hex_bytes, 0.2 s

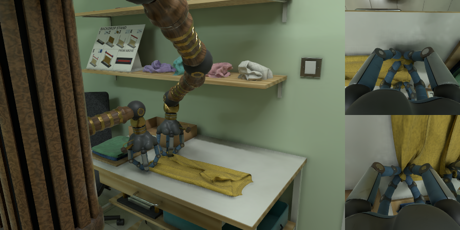R -40 600 1373, -9 99 -11, -99 -10 -12, 18, tips 0 -18 175, 16 0 174, 0 20 176, -18 0 176. L -142 600 1239, 9 99 11, -99 10 -12, 18, tips 0 19 175, 18 0 176, 0 -19 176, -19 0 176. Base. Camera 617, -1 28 96, 100 4 0

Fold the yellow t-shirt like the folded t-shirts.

800800800800800800EDD8008447E47B58047E28067B57E08468037DF800800800800800800F2C8007AF7D87968017C07FE8647C386E7FF7C6800800800
